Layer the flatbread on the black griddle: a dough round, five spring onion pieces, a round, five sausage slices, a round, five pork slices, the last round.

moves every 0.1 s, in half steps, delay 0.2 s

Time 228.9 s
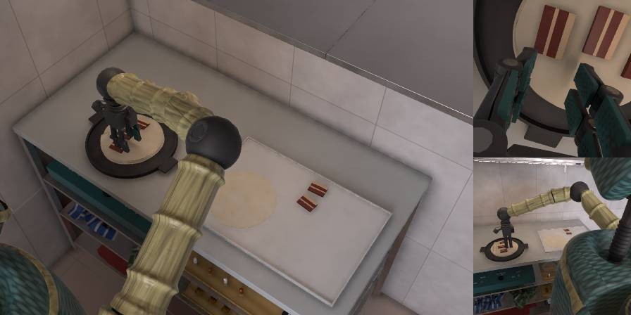C552 R417819515500600501556500583042e485721427

R604500461498504501500e574488446
R604500461499504498500e571494445
R604500461499504498500e569496445
R603500464500504500500e566494442
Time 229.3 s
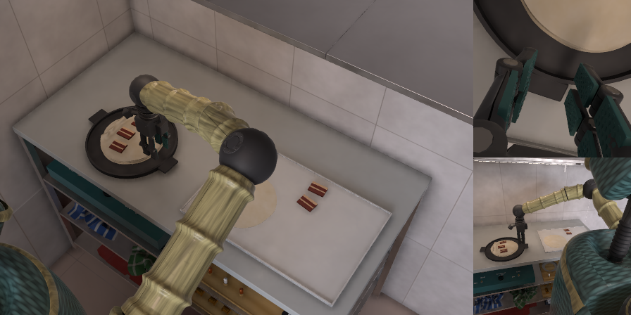C552 R439818507500600501559500581042e502718415

R603498464500504500500e563496441
R604500461497504500500e561500441
R604500461497504500500e556500439
R602500462500504500500e555502437
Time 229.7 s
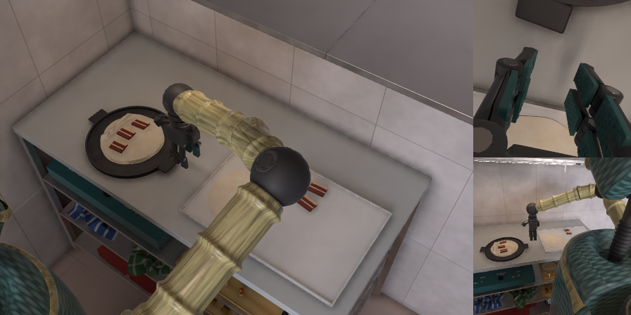C552 R462818498500600501561499579042e517717402

R603500464500504500500e552504437
R605500462499506498500e548504438
R602500462e545506437
R602498462500504500500e542508437
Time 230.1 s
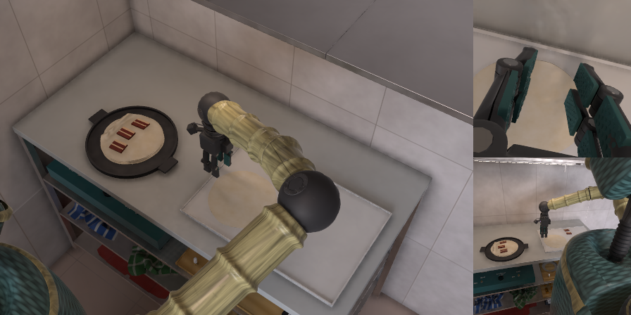C552 R485819490499600501564500577042e530717388

R604500461500504500500e540508437
R605500462499504498500e536508439
R603498464499504498500e533510442
R602500462499504498500e530512444
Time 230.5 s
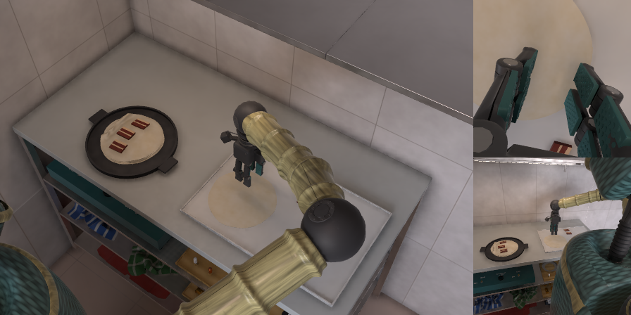C552 R508819481500600501566500575042e540719374

R602500462500504500500e527512444
R600502463500504500500e525514448
R594510465499504498500e523516455
R579522472499504498500e518520468
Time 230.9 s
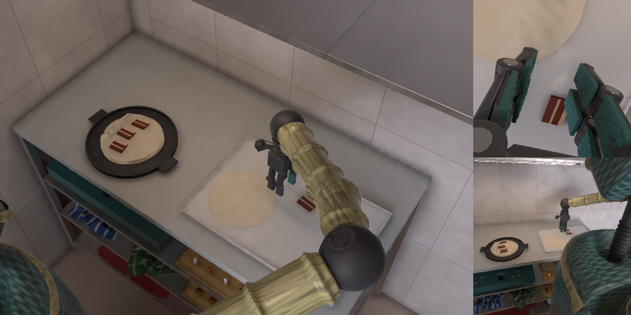C552 R531818473499600500568500573042e546722361

R557530479500504500500
R530530490500504500500
R508526497
R498516501500502497500
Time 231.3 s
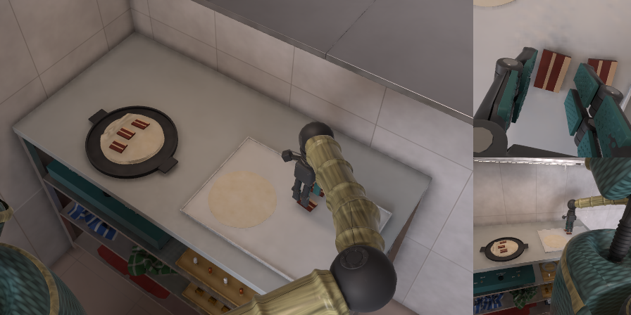C552 R547824467499600500571500571042e551726353

hold
hold
hold
hold
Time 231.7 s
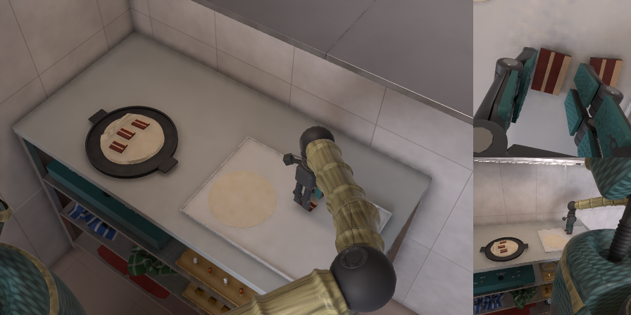C552 R547827467500600500571500570042e551727354

hold
R497498500
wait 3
R497510500500498500505
R496518501500496500500
R498522501
